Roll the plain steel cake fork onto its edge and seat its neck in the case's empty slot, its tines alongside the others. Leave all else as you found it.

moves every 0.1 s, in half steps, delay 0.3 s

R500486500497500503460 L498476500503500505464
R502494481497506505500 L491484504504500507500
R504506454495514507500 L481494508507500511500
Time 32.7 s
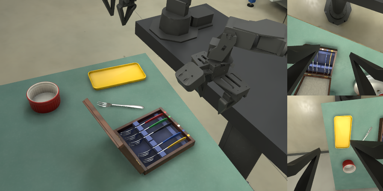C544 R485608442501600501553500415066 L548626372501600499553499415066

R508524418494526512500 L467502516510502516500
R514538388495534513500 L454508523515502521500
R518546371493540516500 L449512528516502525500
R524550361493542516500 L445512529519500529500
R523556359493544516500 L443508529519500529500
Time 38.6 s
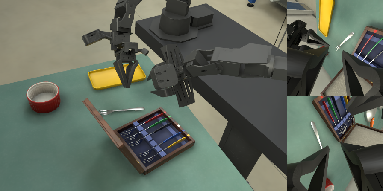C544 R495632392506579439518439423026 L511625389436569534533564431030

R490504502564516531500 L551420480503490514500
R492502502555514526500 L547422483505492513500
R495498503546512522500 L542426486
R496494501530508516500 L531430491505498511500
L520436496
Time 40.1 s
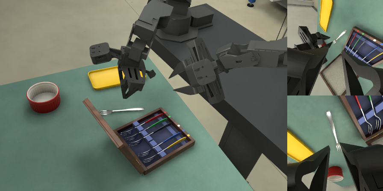C544 R492640393478598500512503401023 L524618383431568526539565435030

R483550496
R489528498
R494510499
R496500499
R496498499498500500477
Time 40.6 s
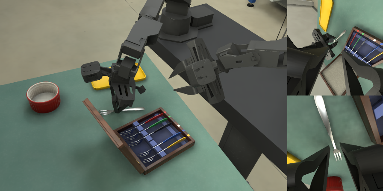C544 R486653391480598498513501401023 L524618383431568526539565435030

hold
hold
hold
hold
hold
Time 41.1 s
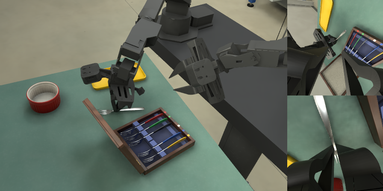C544 R486654391480598498513501401004 L524618383431568526539565435030

R499454494490496500500 L494462512504498507500
R500414492477492497500 L486482522501496506500
R510382491454480488500 L477492534501496504500
R523356493432470479500 L471510544500496502500
R539352499416464472500 L470514548501494504500
R553364508411462469500 L470510550501494506500
R563384516413464468500 L472506549501494506500
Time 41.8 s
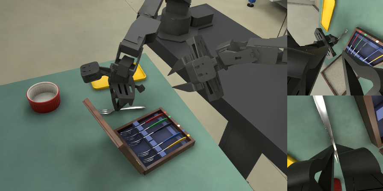C544 R487651391484598493518496402004 L522618385430567525540566436030

R566400522417468470500 L476504547501494506500
R560416521428476473500 L478500540
R550430520441482476500 L483496533501496506500
R531440511460492485500
L491484514
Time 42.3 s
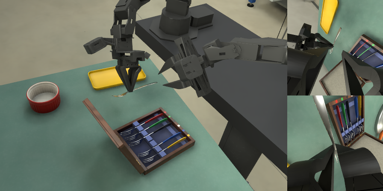C544 R499635393514582445537444426004 L518623393429567522543566438030

hold
hold
L489484513503500505500
L482488520504502509500
L476498528503502512500
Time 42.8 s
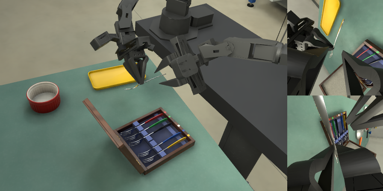C544 R505631395528566430535425444004 L516625396428566521543566439030

L473506535503504512500
L475508534
L478504532502504510500
hold
hold
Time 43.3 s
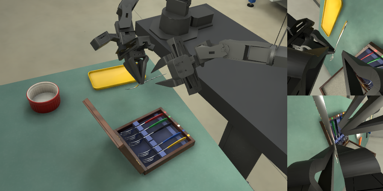C544 R505631395528565430534425444004 L513628399427565521542567439030

hold
L494476510
L494476510503500505470
hold
hold
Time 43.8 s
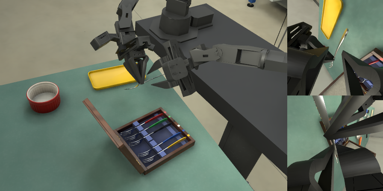C544 R505631395528565430534425444004 L511631402426563522540568438030

L496474509501502506500
hold
hold
R504462499492498502512
hold
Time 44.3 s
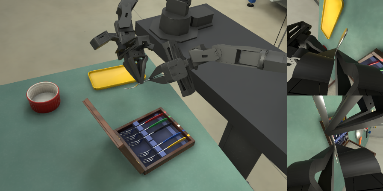C544 R505631395528565429534425444004 L511632402426563522540568439001

hold
L497474507
R495452513493500504510
R488432536493502506500
R477406569 L500462492498500502500
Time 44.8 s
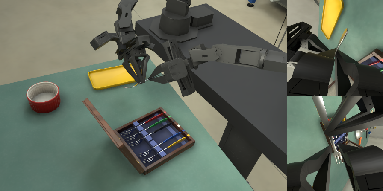C544 R505630396529565430534424444016 L511631402426563522540568439001

R466380596 L505440466491498498500
R466374604 L512432434479496488500
R472388594 L514430400467494481500
R483414569495500505500 L516440380459494474500
R491442543 L518472371452494468500
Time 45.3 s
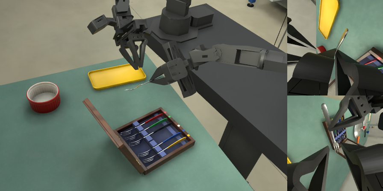C544 R502621405528565429534425444026 L512634400428567519542564435001

R499460523 L519500375451494464500
L519516383451494466500
L515538404456496467500
L511542432463496473500
L505536460475498481500
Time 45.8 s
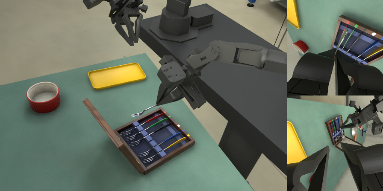C544 R499612415527565429535425444026 L516635378447584492555528421001

L502532481
L500522492493500497500
L497508497
hold
hold
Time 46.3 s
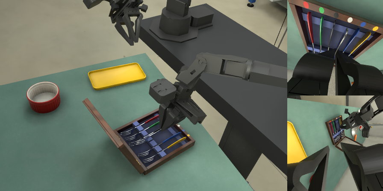C544 R499612416527565429535425444026 L519646367462589473559501419001

L496492501
L496480501501500506500
L494460501503502514500
hold
L494468499503502512500
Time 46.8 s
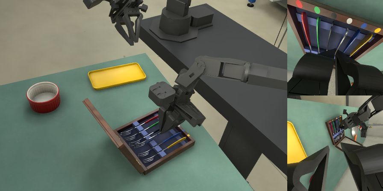C544 R499612416527565429535425444026 L519648366462588473559500419001

L492470500502500510500
L494478499504500507500
L494486499
L496494501
L496498501
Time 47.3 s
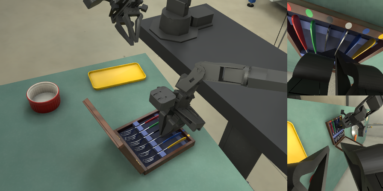C544 R499612416527565429535425444026 L519651366461588472559500419001

L498500500
hold
hold
L500500500500500500515
hold
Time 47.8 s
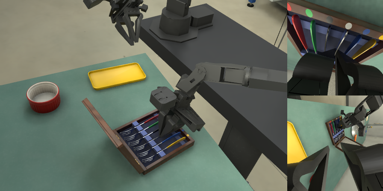C544 R499612416527565429535425444026 L519651366459587473558503419001

hold
hold
L498466502503500503500
L497408505504500509500
L504354509505500511504
L512308516
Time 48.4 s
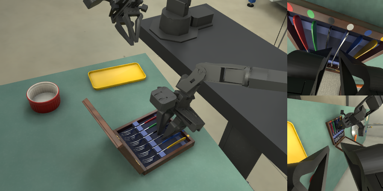C544 R499612416527565429535425444026 L519651366459587473558503419016

L517286523508500517506
L522308526
L521348522
L514386515
hold
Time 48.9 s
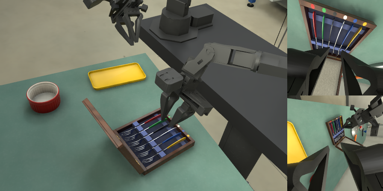C544 R499612416527565429535425444026 L521636367459587472559502419026

hold
hold
hold
hold
hold
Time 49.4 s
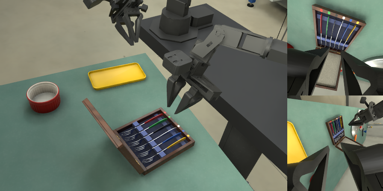C544 R499612416527565429535425444026 L524628369459587473559502419026

hold
hold
hold
hold
hold
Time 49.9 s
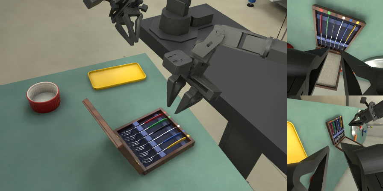C544 R499612416527565429535425444026 L524628369459587473559502419026

hold
hold
hold
hold
hold
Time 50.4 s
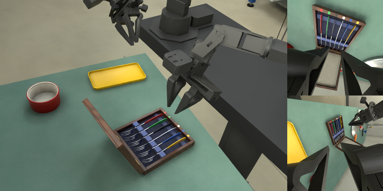C544 R499612416527565429535425444026 L524628369459587473559502419026

done
